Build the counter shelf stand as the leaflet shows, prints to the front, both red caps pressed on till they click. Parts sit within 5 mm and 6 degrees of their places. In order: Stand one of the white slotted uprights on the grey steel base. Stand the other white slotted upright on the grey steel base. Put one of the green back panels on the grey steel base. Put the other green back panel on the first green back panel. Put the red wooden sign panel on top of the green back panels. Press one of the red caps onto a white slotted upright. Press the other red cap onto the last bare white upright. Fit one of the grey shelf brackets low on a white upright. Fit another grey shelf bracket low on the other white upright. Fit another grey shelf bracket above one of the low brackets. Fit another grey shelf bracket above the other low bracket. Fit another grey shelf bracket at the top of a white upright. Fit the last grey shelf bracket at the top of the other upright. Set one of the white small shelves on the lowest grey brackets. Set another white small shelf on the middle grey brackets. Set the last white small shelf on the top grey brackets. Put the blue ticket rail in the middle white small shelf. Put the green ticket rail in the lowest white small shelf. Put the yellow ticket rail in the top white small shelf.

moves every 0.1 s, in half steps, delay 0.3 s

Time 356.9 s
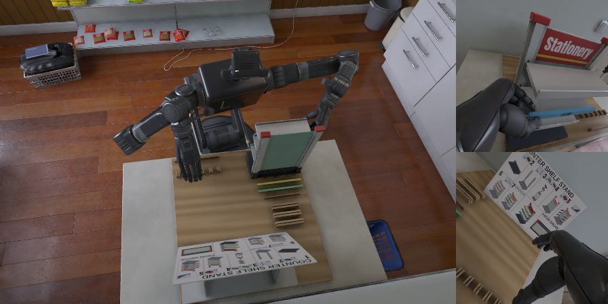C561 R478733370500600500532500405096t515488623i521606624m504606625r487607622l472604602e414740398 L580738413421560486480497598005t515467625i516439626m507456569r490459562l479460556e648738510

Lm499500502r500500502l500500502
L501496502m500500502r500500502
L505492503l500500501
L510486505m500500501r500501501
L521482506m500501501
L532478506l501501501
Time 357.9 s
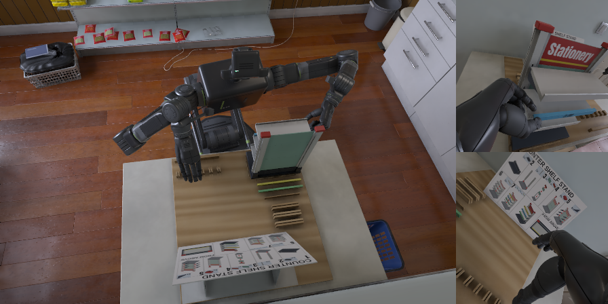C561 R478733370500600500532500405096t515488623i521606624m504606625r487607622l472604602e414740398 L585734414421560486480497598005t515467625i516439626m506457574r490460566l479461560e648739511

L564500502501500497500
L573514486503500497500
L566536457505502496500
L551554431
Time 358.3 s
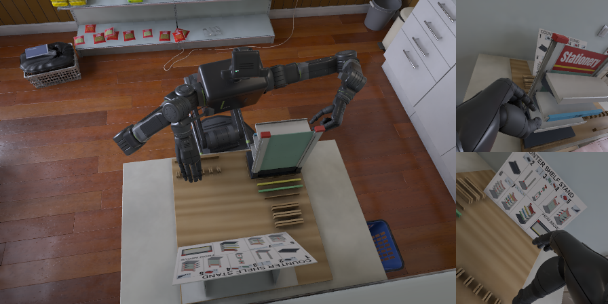C561 R478733370500600500532500405096t515488623i521606624m504606625r487607622l472604602e414740398 L597732416421560486480497598005t515467625i516439626m506456574r490460566l479461560e648742514

L533564413503500497500e505484444
L519566410e502482436
L507568407501500497500e500480429
L497566408e496482425
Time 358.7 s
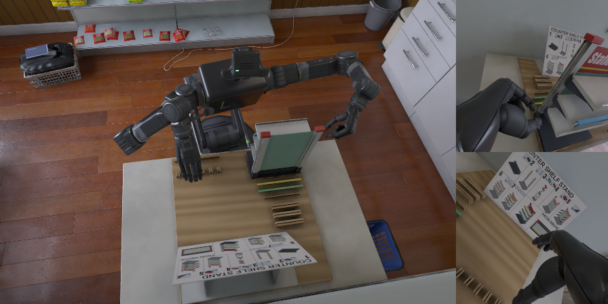C561 R478733370500600500532500405096t515488623i521606624m504606625r487607622l472604602e414740398 L609741406422562488481494598005t515467625i516439626m506456574r490460566l479461560e648740507

L481566409501500497500e494488418
L468566416
L451560428501498497500
L441556444501498497500
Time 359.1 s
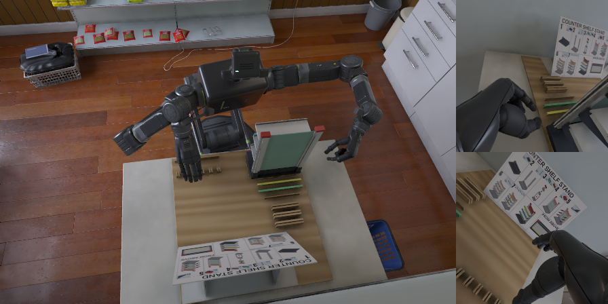C561 R478733370500600500532500405096t515488623i521606624m504606625r487607622l472604602e415740398 L611755387423563490481493598005t515467625i516439626m506456574r490460566l479461560e648736492

L439546461
L446538476500500500500
L456532489
L469524495
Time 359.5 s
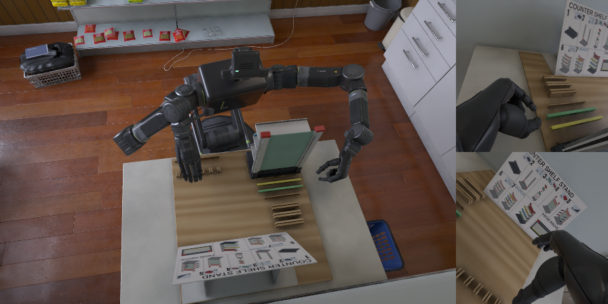C561 R478733370500600500532500405096t515488623i521606624m504606625r487607622l472604602e414740398 L601767373424564491481492598005t515467625i516439626m506456574r490460566l479461560e645735479

L483512499
L494502500
hold
hold
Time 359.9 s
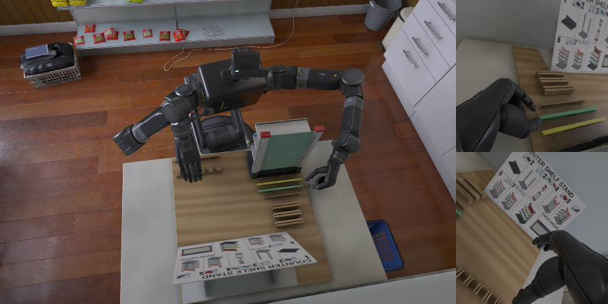C561 R478733370500600500532500405096t515488623i521606624m504606625r487607622l472604602e414740398 L593774371424564491482492598005t515467625i516439626m506456574r490460566l479461560e644735476

L494504500
L485510501
L479520499
L476522497
L479520499
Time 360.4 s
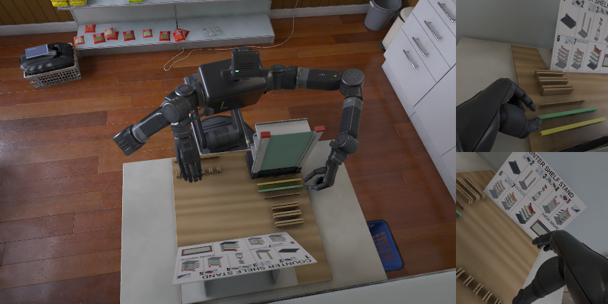C561 R478733370500600500532500405096t515488623i521606624m504606625r487607622l472604602e414740398 L592775370424564491481492598005t515467625i516439626m506456574r490460566l479461560e644735475

L485512501
L492506501500498500500
hold
hold
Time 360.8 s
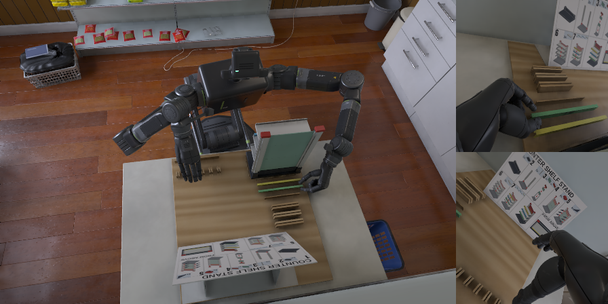C561 R478733370500600500532500405096t515488623i521606624m504606625r487607622l472604602e414740398 L588779370424564491482492598005t515467625i516439626m506456574r490460566l479461560e643736473

hold
Lt500494500i501506500
hold
Lt500494500i501506500
Lt500500499i500506499
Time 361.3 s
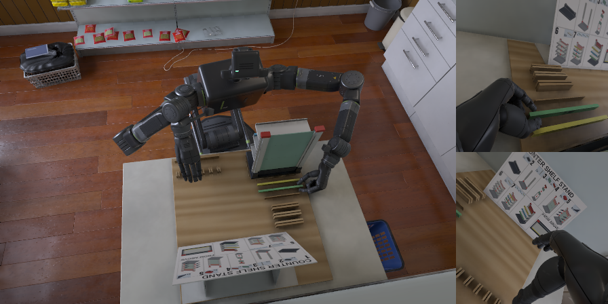C561 R478733370500600500532500405096t515488623i521606624m504606625r487607622l472604602e414740398 L587780370424564491481492598005t515467625i516440626m506456574r490460566l479461560e643735473

Lt500494498i500506498m500500499r500500499l500500499
Lt501489496i501510496m500500497r500500497l500500498
L499498503t501484495i502512495l501500497
Lm500500497r500500497
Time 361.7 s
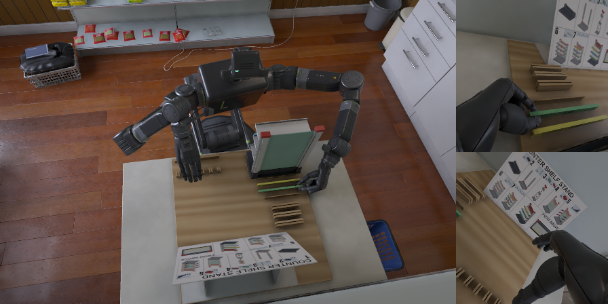C561 R478733370500600500532500405096t515488623i521606624m504606625r487607622l472604602e414740398 L587780370424564490481492598000t515465625i516445626m506456574r490460566l479461560e643735473

Li502513495m500500497r500500497l501500497
Lm500500497r500500497
L499492503m500500497r500500497l500500498
L501484502m500500497r500500497l500500498
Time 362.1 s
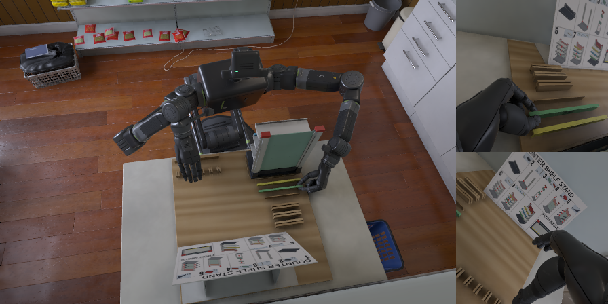C561 R478733370500600500532500405096t515488623i521606624m504606625r487607622l472604602e414740398 L587780370424564491481492598000t515463624i516445626m506456571r490460563l479461557e643735473

L503472503
L509464503m500500497r500499498l500499498
L521456506
L536452507m500500497r499499498
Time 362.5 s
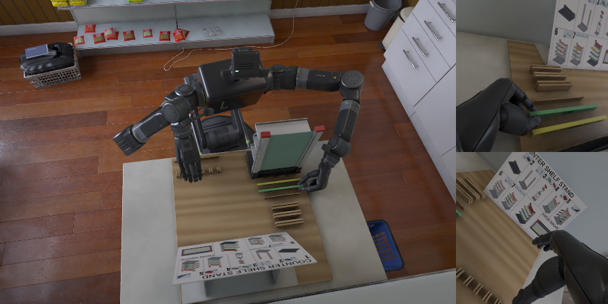C561 R478733370500600500532500405096t515488623i521606624m504606625r487607622l472604602e414740398 L587778370424564490481492598000t515463624i516445626m506456567r491461559l479461554e643734473

L547456508
L551462506498498501500m500499498r499499499l500499499
L566468508498496501500
L585468510497494503500
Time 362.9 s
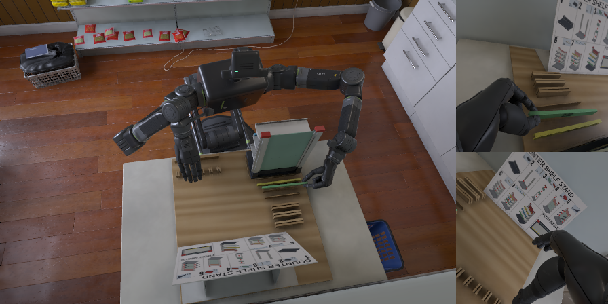C561 R478733370500600500532500405096t515488623i521606624m504606625r487607622l472604602e414740398 L593770371424564490481492598000t514463624i516445626m507456564r490460557l479460552e644733476

L600468516497494503500r500498499l500499499
L611470523497492503500
L612472533497492503500
L607476543497494503500
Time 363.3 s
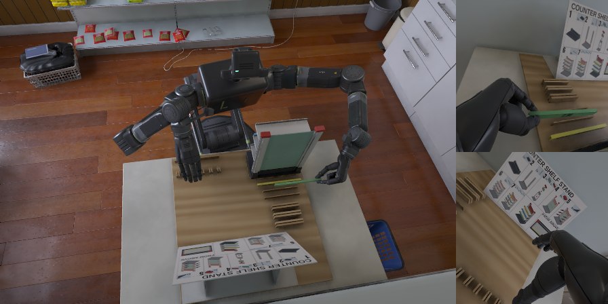C561 R478733370500600500532500405096t515488623i521606624m504606625r487607622l472604602e414740398 L607763372423563487478493597000t514463624i516445626m507455563r490459557l478459551e646736481

L599480558496496501500
L590484574
L571490593
R499498503 L547494605502502499500
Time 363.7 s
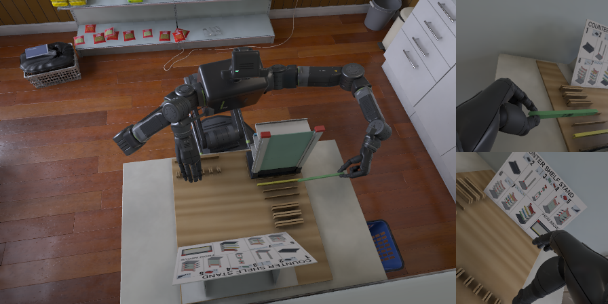C561 R478733370500600500532500405096t515488623i521606624m504606625r487607622l472604602e414740398 L630758378423561482473495596000t514463624i516445626m507455563r490457556l478458551e648739489

L522500613502504499500
L505502616502506499500
L483502615504508499500
L462502609504508499500
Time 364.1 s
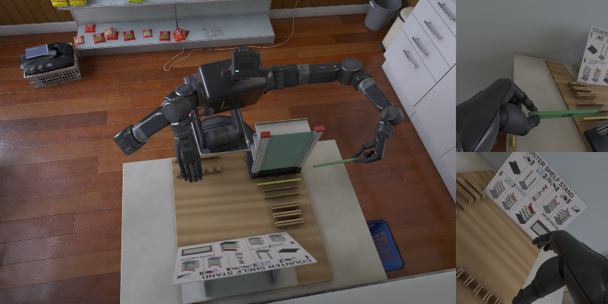C561 R478733370500600500532500405096t515488623i521606624m504606625r487607622l472604602e414740398 L643757397423561481473495596000t514463624i516445626m507455563r490457556l478458551e649744505

L438500600502508499500t503487496
L421498585503508501500
L402492560503506503500
L389488534502504506500e487526532
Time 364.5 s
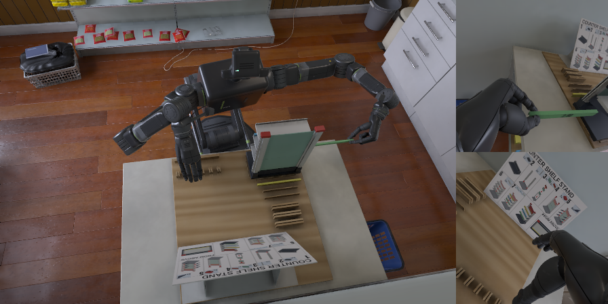C561 R478733370500600500532500405096t515488623i521606624m504606625r487607622l472604602e414740398 L640758417423562485476494597000t514463624i516445626m507455563r490457556l478458551e648752519

L380484508501502508500e493508517
L381484491501500510500e501494502
L382482476499498511500
L386484466499496511500
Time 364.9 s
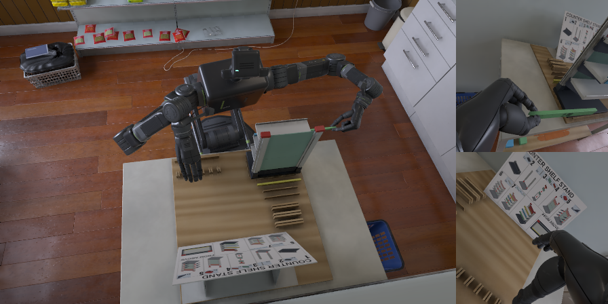C561 R478733370500600500532500405096t515488623i521606624m504606625r487607622l472604602e414740398 L619757431421560488480492598000t515463624i516445626m507455563r490457556l478458551e643762530

L396484460499496509500
L408488459499496509500
L426492461498498507500
L440496465498498507500
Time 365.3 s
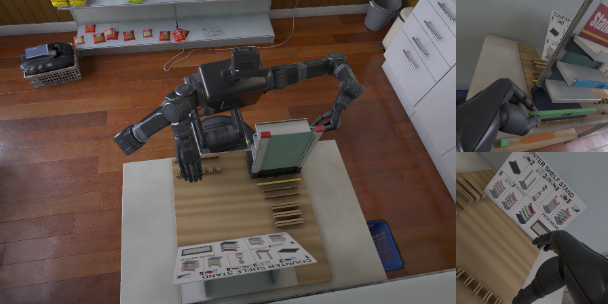C561 R478733370500600500532500405096t515488623i521606624m504606625r487607622l472604602e415740398 L596754425417555487479491597000t515463624i516445626m507455563r490457556l478458551e646757525

L457502472
L472504478499498503500
L487502487
L495500497
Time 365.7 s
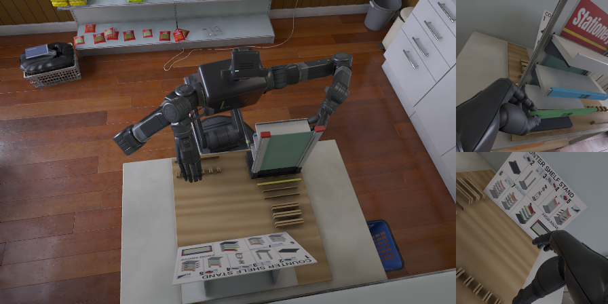C561 R478733370500600500532500405096t515488623i521606624m504606625r487607622l472604602e415740398 L582753417415551486478490597000t515463624i516445626m507455563r490457556l478458551e648750517

hold
hold
hold
L500496500497502497500
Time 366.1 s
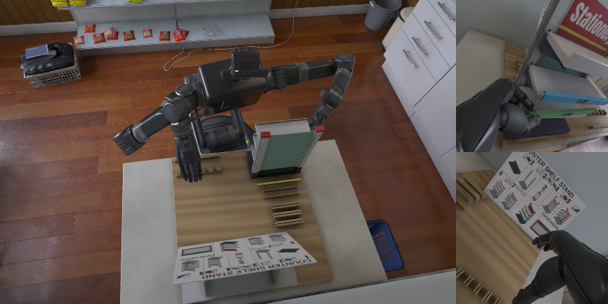C561 R478733370500600500532500405096t515488623i521606624m504606625r487607622l472604602e414740398 L580754415415550485477490597000t515463624i516445626m507455563r490457556l478458551e648749515

L501496497496504493500
L501498496496502493500
L500502494
L500502494
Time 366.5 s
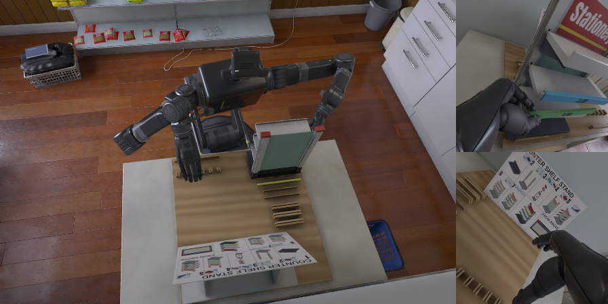C561 R478733370500600500532500405096t515488623i521606624m504606625r487607622l472604602e414740398 L580754415415551485478492597000t515463624i516445626m507455563r490457556l478458551e648748515

L502502493
L501504497
L500508500
L498510501499500498500t500487495
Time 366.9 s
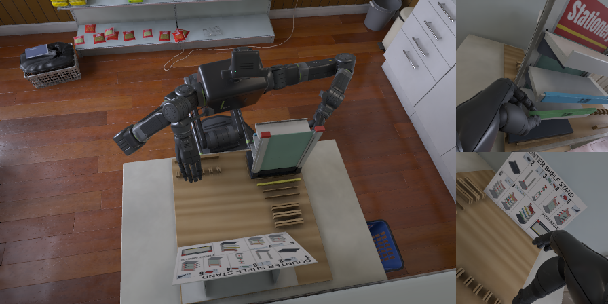C561 R478733370500600500532500405096t515488623i521606624m504606625r487607622l472604602e414740398 L580754413417553485478494597000t515463624i516445626m507455563r490457556l478458551e648748514

L498508501
L499504503500500494500
L499500503501500489500
L496498501503500489500
